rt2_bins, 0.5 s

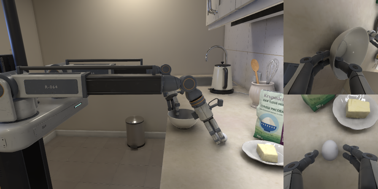R 841 -58 34, 49 -3 -87, 0 -100 4, 62, tips 0 -40 145, 12 39 147, -12 39 147. L 678 152 46, 24 -47 -85, 38 -76 53, 0, tips 0 7 145, 12 -8 146, -12 -7 146. Camera 680 -808 399, -18 95 -24, 98 17 -6

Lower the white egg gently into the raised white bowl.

0 129 128 122 128 128 124 165 128 134 128 128 122 128 128 122 128 128 128 128 128 128 128 255 128 128 128 128 128 128 128 128 128
